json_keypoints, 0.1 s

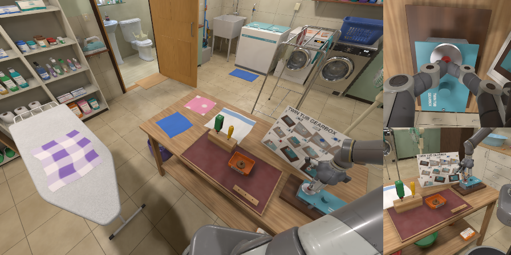R 447 -366 930, -1 1 -100, 84 -54 -1, 0, tips 0 -11 175, 30 111 169, 0 7 177, -30 108 170. Base. Camera 19 170 1680, 69 11 -71, 16 -99 0
{"arm": {"points": [447.6, -366.7, 1049.5, 438.1, -360.6, 929.6, 455.0, -371.3, 929.4], "thumb": [0.0, -10.5, 175.3], "index": [30.3, 110.5, 168.6], "middle": [0.0, 6.8, 177.0], "ring": [-30.3, 108.4, 170.0]}, "base": [0.0, 0.0, 0.000]}

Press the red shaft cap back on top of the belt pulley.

{"arm": {"points": [446.7, -366.2, 1041.4, 437.0, -359.8, 921.6, 453.9, -370.5, 921.3], "thumb": [0.0, -5.5, 172.3], "index": [30.3, 110.5, 167.6], "middle": [0.0, -2.2, 173.0], "ring": [-30.3, 111.4, 168.0]}, "base": [0.1, 0.0, 0.000]}
